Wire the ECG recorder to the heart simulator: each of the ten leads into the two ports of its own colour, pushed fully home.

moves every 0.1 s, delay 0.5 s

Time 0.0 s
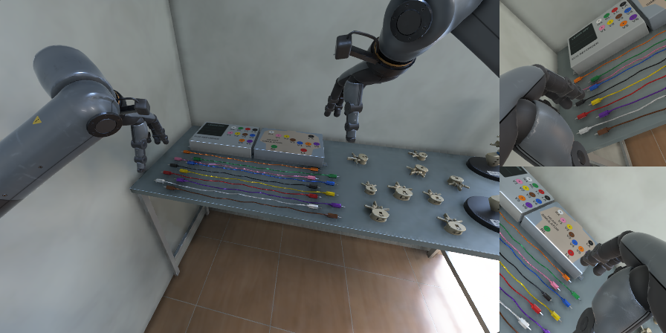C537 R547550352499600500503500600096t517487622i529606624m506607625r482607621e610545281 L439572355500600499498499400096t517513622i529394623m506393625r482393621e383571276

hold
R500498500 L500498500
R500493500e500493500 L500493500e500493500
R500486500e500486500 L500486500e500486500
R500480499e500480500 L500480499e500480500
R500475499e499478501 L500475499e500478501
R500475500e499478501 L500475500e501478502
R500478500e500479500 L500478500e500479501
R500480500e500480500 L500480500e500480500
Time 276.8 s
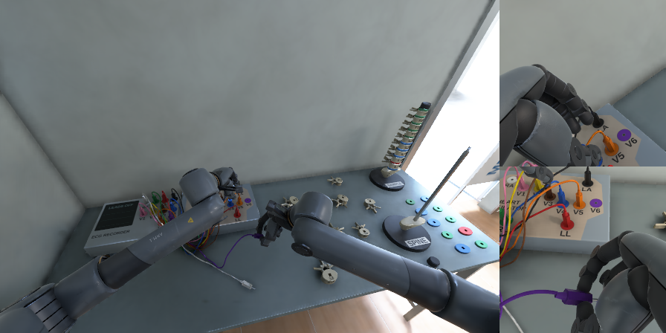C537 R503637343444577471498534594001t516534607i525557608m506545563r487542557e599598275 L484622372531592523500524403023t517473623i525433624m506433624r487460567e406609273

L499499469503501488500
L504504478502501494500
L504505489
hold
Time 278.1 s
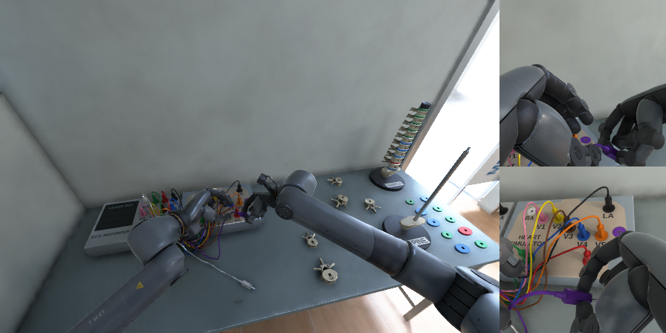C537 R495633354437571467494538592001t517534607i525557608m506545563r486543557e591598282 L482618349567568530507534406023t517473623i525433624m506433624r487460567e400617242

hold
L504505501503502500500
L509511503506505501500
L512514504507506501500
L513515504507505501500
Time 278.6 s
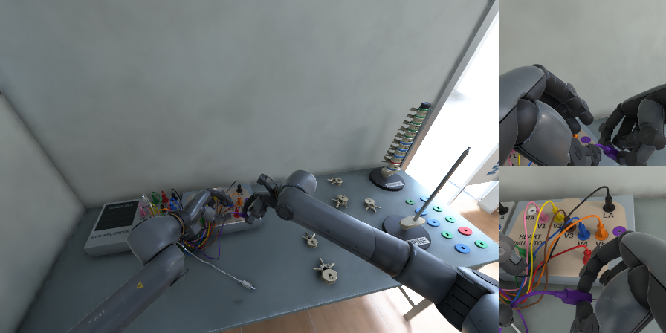C537 R495633353437571467494538592001t517534607i525557608m506545563r486543557e592598282 L482618349567568530507534406023t517473623i525433624m506433624r487460567e400617242

L514515504504503501500
L514514504t500498500i500502500m500502500
L510510503t500496500i500504500m500504500
L506506502t500496500i500504500m500504500
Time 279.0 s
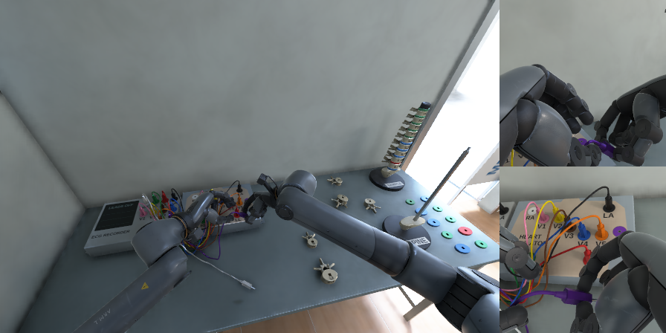C537 R495633354437571467494537592001t517534607i525557608m506545563r486543557e592598282 L485621350568567530502540408023t517473623i525433624m506433624r487460567e401618242

L502503501t500496500i500504500m500504500
Lt500496500i500504500m500504500
Lt500496500i500504500m500504500
Lt500496500i500499500m500504500
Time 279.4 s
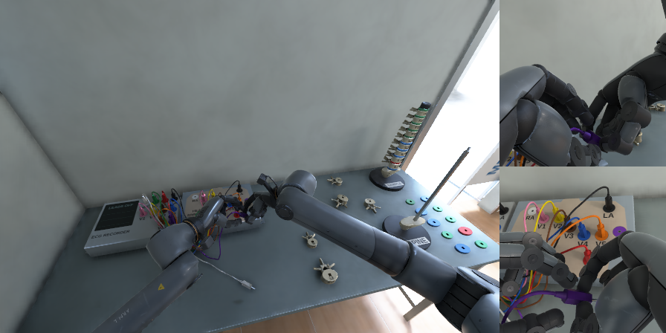C537 R494633353437571467494538592001t517534607i525557608m506545563r486543557e592598282 L491628352568566531499543410018t517470623i525436624m506436624r487460567e406621243

Lt500498499i500502499m500500499
Lt501489496i499507498m500504498r500500498
Lt501487495i499509497m500505497r500500497
Rt503509496i499493497 Lr500500497
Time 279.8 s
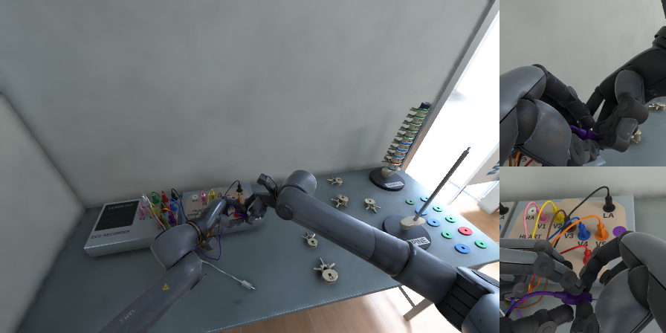C537 R495633353437571467494538592001t517534607i525557608m506545563r486543557e592598282 L491628352568566531499543410010t517466623i525439625m506440624r487460567e407621243

R499499500t501503499i500497499 L499499500t502486495i499509497m500506498r500500497
R499498499t500499500i500500499e501497502 L498498499t502483493i499510496m500507497r500500497
Rt500498500i500501499e502497501 Lt503481492i499511496r500500497
Rt500498500i500502500 Li499512496m500508496r500500497
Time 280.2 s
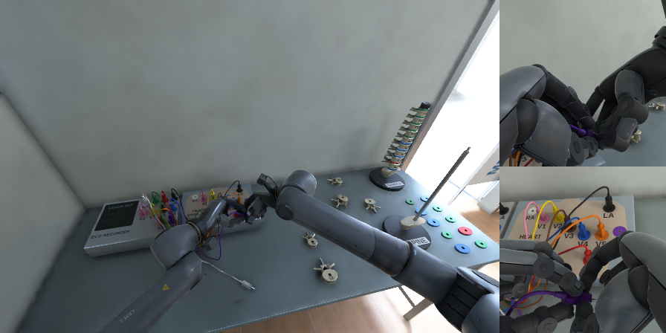C537 R494633353437571467494538592001t517534607i525557608m506545563r486543557e592598282 L491628352568566531499543410005t517463622i525440624m506443623r487460565e407621243

R501500500t500498500i500502500 L500499500r500500497
R503499501t500496500i500505500m500500502r500499501
R507498503m500499505r500499505 Lr500499498
R510496505m500498507r500497507
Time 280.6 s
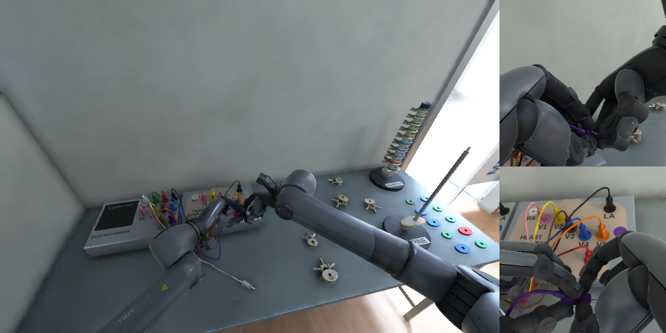C537 R494632353437571467494537593003t517532607i525559608m506545563r486543557e592597283 L491628352568566531499543410003t517462622i525441624m506443623r487460561e406621243

R512495505i500502501m500499507r500498507
R511495505m500500506r500499505 Lr500499499
R507498503
hold
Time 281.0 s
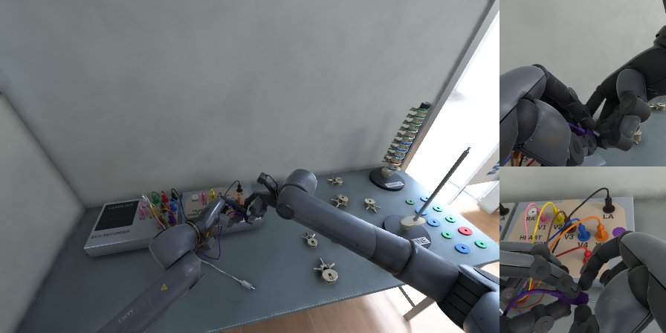C537 R496632354437571467494537593009t517529607i525563608m506545566r487542558e593597282 L491627352568566531499543410003t517462622i525441624m506443623r487459558e406621243

Rm500500501r500500501
hold
R500500499t501500500 L500499501
R500504493t501503500i500497499r500500499 L498492508500499502500
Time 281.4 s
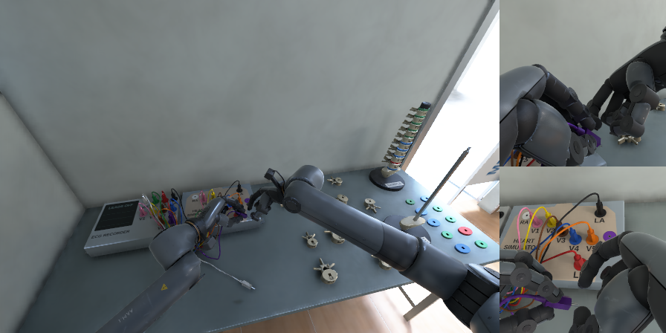C537 R500630356437571467494537592010t517528607i526565609m506544574r487540566e594595282 L491627352568566531499543410003t517462622i525441624m506443623r487458557e406621243

R500508486500501499500t501501500i500498500r500501500 L497485517498499505500e492490526
R500512478501503496500t501504499i500496498m500500499r500500499 L501484526496497511500e494486542
R499514473502505493500t500500501i500500501m500500501r500500501 L504487531494496516500t503481492i499513495m500509495r500499500
R499515473502506491500i500501501m500500501 L506489530493495517500
R499514475501506490500 L507492527493495517500t503478490i499514494m500511495
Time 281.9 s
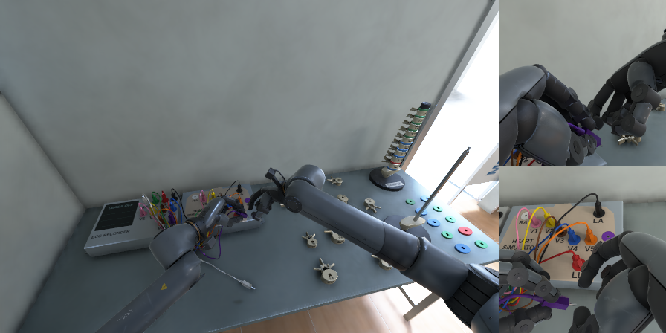C537 R500631354437571467494538592008t517529607i525564609m506544575r487540566e595596281 L490625354567567531499543410003t517462622i525441624m506443623r487458557e406621245

R499512477501506490500t500499500 L507495525494495518500t504474488i499516493m500512494
R499511478502507490500 L507498525494495518500t504473488i499517493m500513494
R499511478502507490500 L508500525493494517500t504472487m500513493
R499512478502506490500 L509503526493494517500
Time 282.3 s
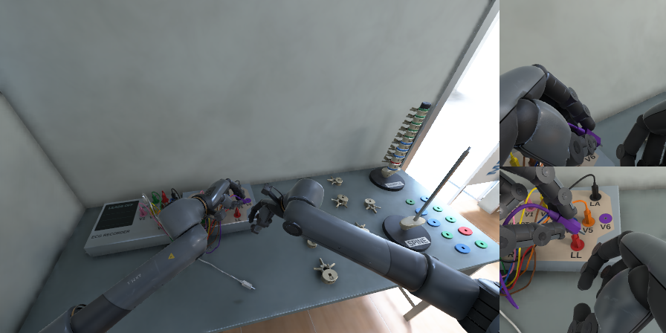C537 R500637343443578474505535593007t518530608i525563609m506544575r487540567e598599276 L491621367548583528496534406003t517462622i525442624m506444623r486457557e406614265

R498513476502506491500e495506498 L509508528494495518500
R499515473502506491500 L509515530494496517500
R499516471501505493500 L508528528496497512500
R499516471500503495500 L507539524498498507500
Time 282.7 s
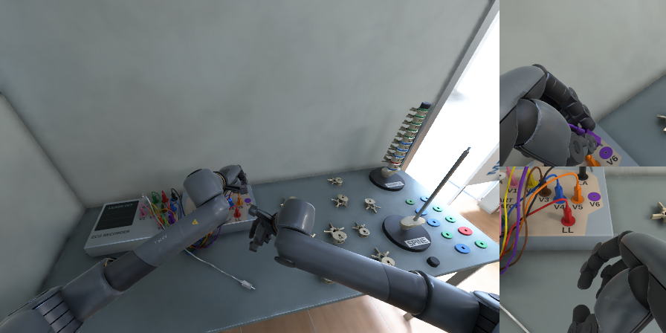C537 R500642334453586481520531593008t518529608i525563609m506544575r487540567e597603273 L494620378523595522496523403002t517461622i525442624m506444623r486457557e415607283

R499513477 L504538514
R500509484 L501528506
R500505492 L500516501
Lt503479491i499515494m500511494r500500499
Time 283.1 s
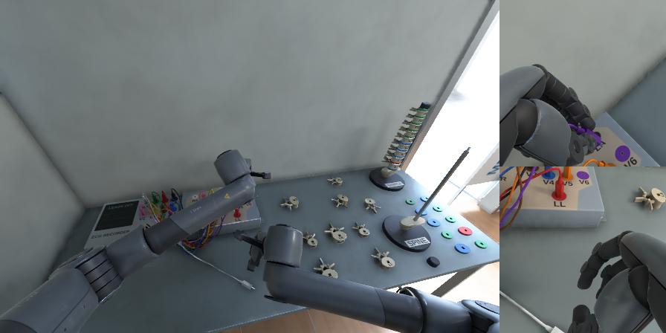C537 R500649323462592487531526592008t518529608i525563609m506544575r487540567e594606271 L496630389501599514497514401002t517461622i525442624m506444623r486457557e429599295

R500500500 Lt502483493i499513495m500509495
hold
Lt502482493
hold
